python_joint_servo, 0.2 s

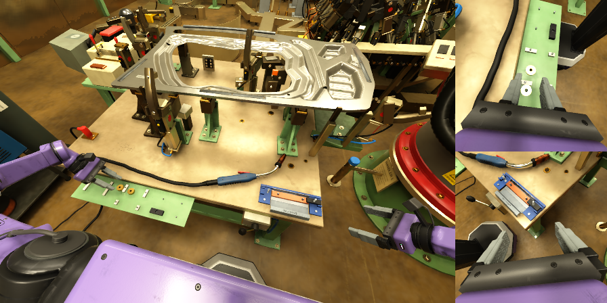R joints 81 111 75 126 103 49 -73, 376 -356 135, 37 53 -76, 82 -57 0, 94. L joints 40 92 103 71 114 91 -157, 331 551 54, 1 -62 -78, -100 -1 0, 39. Torso joints 678. Base. Head 14 53. Camera 122 18 706, 58 15 -80, 24 -97 0
right.servo_j([1.409, 1.936, 1.316, 2.198, 1.789, 0.852, -1.273])
right.gripper.move(0.094)
left.servo_j([0.695, 1.600, 1.793, 1.247, 1.985, 1.589, -2.736])
left.gripper.move(0.039)
torso.move(0.678)
base.move(0.000, 0.000, 0.000)
head.move(0.243, 0.924)

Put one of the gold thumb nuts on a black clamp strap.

left.servo_j([0.685, 1.588, 1.774, 1.280, 2.017, 1.522, -2.703])
